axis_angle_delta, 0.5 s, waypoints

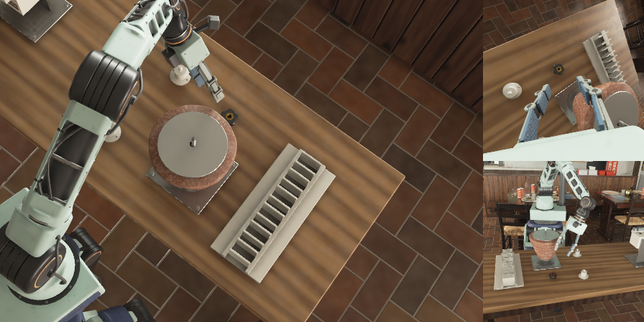R 573 137 165, 15 -42 -90, -3 -91 42, 64. Base. Camera 116 -355 1563, 27 20 -94, 77 -64 8

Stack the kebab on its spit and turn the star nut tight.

position: 3.7 -5.0 -8.8; rotation: 0.85 0.18 -0.50 30.2
base: 0.0 0.0 0.0
